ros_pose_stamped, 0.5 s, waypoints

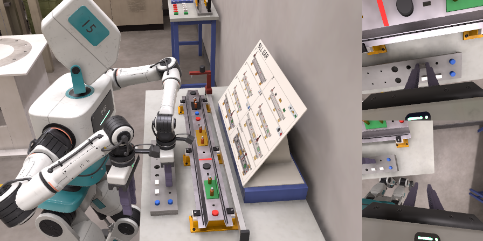R 352 -372 214, 0 0 -100, 0 -100 0, 31. L 394 -68 39, 0 0 -100, 23 -97 0, 21. Base. Camera 648 -1070 982, -16 82 -55, 98 18 -3
right_pose: {position: {x: 0.3520, y: -0.3719, z: 0.2135}, orientation: {x: 1.000, y: 0.002, z: 0.000, w: 0.000}}
right_gripper: {position: 0.0306}
left_pose: {position: {x: 0.3938, y: -0.0684, z: 0.0393}, orientation: {x: 0.993, y: 0.116, z: 0.002, w: 0.000}}
left_gripper: {position: 0.0210}
base: {forward: 0.0000, left: 0.0000, turn_left: 0.000}

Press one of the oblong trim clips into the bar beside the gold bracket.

right_pose: {position: {x: 0.3516, y: -0.3719, z: 0.2139}, orientation: {x: 1.000, y: 0.002, z: 0.000, w: 0.000}}
left_pose: {position: {x: 0.3941, y: -0.0689, z: 0.0498}, orientation: {x: 0.993, y: 0.118, z: 0.003, w: -0.001}}
left_gripper: {position: 0.0000}
